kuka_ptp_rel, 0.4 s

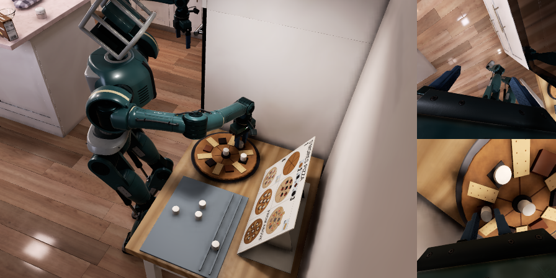R joints 92 10 -109 67 -81 74 -78, 540 -37 50, 0 0 -100, -73 -68 0, 34. L joints 47 131 -36 127 122 -87 40, 221 444 264, 1 0 -100, 52 -85 0, 110. Torso joints 407. Base. Camera 459 -1181 1176, -4 71 -70, 100 8 3

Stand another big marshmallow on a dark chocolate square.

R: PTP_REL {A1 0.87, A2 0.24, A3 0.42, A4 0.47, A5 0.42, A6 0.80, A7 0.11}
R: GRIP(35.5)
